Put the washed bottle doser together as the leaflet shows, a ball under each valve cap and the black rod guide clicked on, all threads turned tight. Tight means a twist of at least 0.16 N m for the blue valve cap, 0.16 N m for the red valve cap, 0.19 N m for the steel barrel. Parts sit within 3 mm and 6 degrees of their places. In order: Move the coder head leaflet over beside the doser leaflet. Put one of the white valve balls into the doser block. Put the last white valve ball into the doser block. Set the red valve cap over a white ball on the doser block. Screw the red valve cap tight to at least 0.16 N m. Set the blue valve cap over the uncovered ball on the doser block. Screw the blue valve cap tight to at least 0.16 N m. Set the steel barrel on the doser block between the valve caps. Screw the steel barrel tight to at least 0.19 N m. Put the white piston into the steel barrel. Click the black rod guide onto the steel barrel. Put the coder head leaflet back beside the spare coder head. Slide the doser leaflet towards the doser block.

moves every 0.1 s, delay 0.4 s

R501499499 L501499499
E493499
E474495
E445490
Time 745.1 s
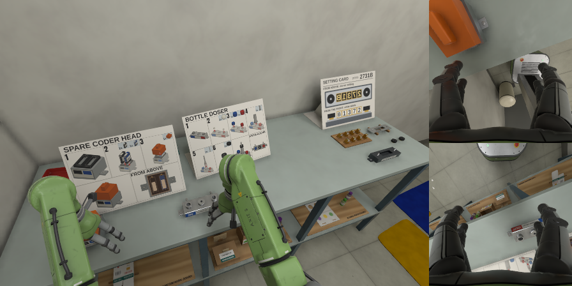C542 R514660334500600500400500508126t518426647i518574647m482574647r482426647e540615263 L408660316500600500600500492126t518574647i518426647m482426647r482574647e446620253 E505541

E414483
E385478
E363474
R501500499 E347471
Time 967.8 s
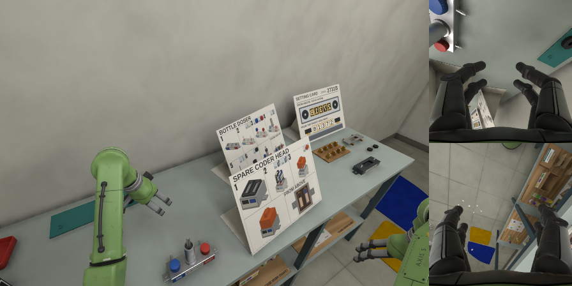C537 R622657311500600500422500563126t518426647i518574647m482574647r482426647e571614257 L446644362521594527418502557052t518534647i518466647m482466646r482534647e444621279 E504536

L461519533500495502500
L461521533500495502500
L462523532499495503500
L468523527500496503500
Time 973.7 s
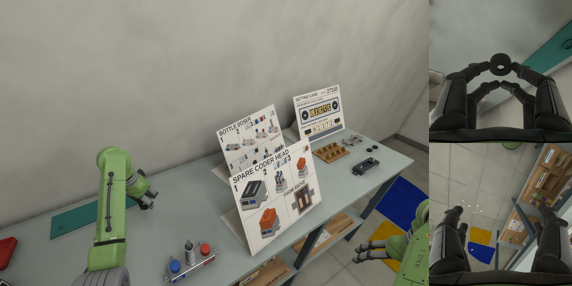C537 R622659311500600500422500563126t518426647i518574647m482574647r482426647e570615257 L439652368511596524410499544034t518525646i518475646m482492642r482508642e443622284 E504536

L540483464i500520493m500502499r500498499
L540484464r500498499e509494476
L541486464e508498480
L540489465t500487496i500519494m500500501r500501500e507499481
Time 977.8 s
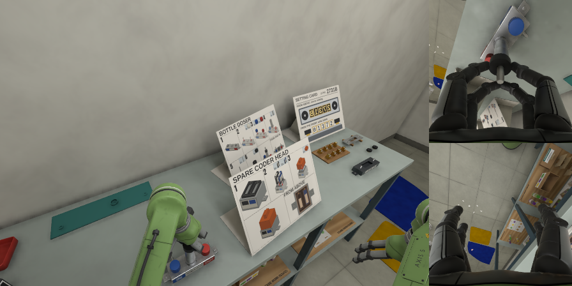C537 R622659311500600500422500563126t518426647i518574647m482574647r482426647e570615258 L481652332511597523410500544032t518523646i518475647m482494641r482505641e454629253 E504536

hold
hold
L499500500
L499501501
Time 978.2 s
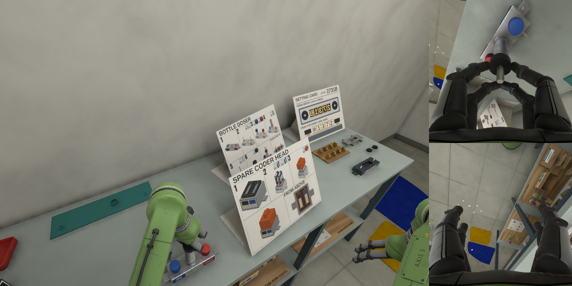C537 R622659311500600500422500563126t518426647i518574647m482574647r482426647e570615257 L481652331511597523410500544032t518523646i518475647m482494641r482505641e454629253 E504536

L498502500
hold
L498501498
L498501497
L499502497
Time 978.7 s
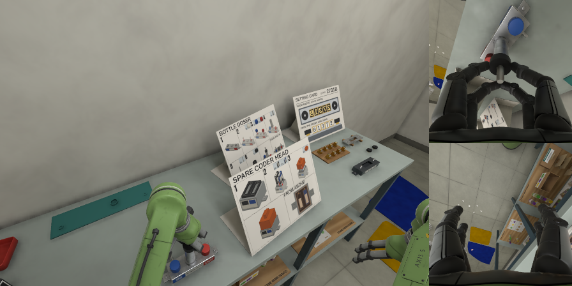C537 R622659311500600500422500563126t518426647i518574647m482574647r482426647e570615257 L481652332511597523410500544032t518523646i518475647m482494641r482505641e454629253 E504536

L500502497
L501502498
hold
L501502499
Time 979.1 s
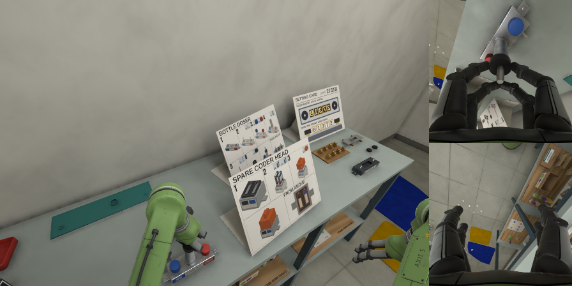C537 R622659311500600500422500563126t518426647i518574647m482574647r482426647e570615257 L481652331511597523410500544032t518523646i518475647m482494641r482505641e454629253 E504536

L501502500
L500502500
L499502500
L499502500500500499500
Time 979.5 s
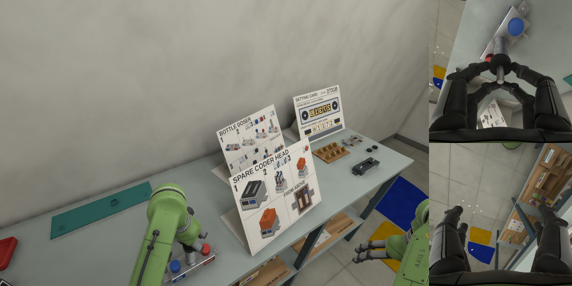C537 R622659311500600500422500563126t518426647i518574647m482574647r482426647e570615257 L482652331511597523410500544032t518523646i518475647m482494641r482505641e454629253 E504536

L499503498
hold
hold
hold
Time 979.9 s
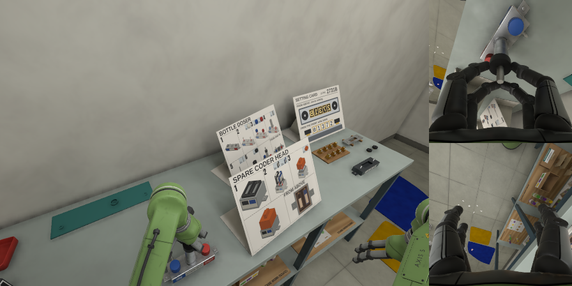C537 R622659311500600500422500563126t518426647i518574647m482574647r482426647e570615258 L482652332511597523410500544032t518523646i518475647m482494641r482505641e454629254 E504536

L500505499
L500507499
L499509499
L499510499
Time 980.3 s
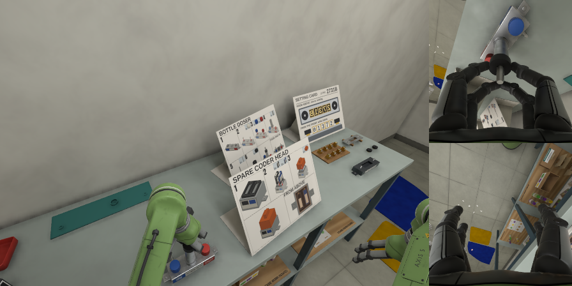C537 R622659311500600500422500563126t518426647i518574647m482574647r482426647e570615257 L481652332512597523410500544032t518523646i518475647m482494641r482505641e454629253 E504536

L499509499
L499499500t500478492i500536484m500512493
L500498500
L500500500
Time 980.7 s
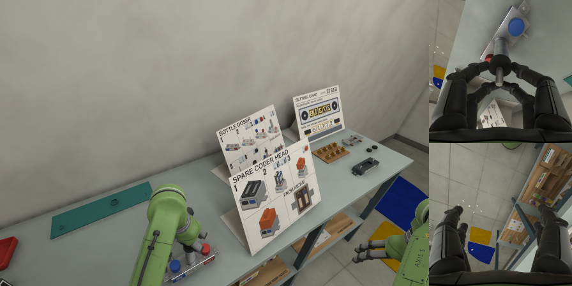C537 R622659311500600500422500563126t518426647i518574647m482574647r482426647e570615258 L481653332511597524410500544033t518523646i518474647m482494641r482505641e454630253 E504536

hold
hold
hold
hold
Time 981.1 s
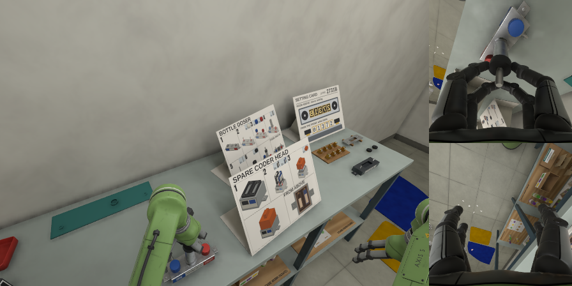C537 R622659311500600500422500563126t518426647i518574647m482574647r482426647e570615257 L481653332511597523410500544033t518523647i518475647m482495641r482506641e454630253 E504536

L499500501i500534485m500511494r500489494
L499501501
L498501500
L497501498
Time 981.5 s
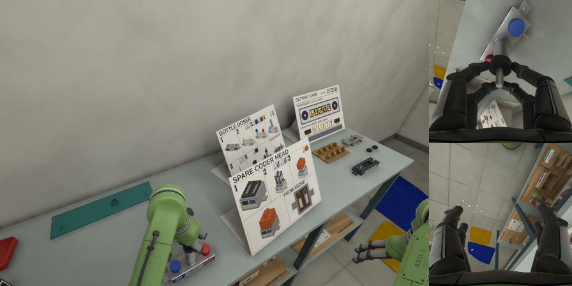C537 R622659311500600500422500563126t518426647i518574647m482574647r482426647e570615257 L481653332512597523410500544033t518524647i518475647m482495641r482506641e454630253 E504536

L498502497t500479492i500533486m500510495r500490495
L499501497
L501500497
L502500498
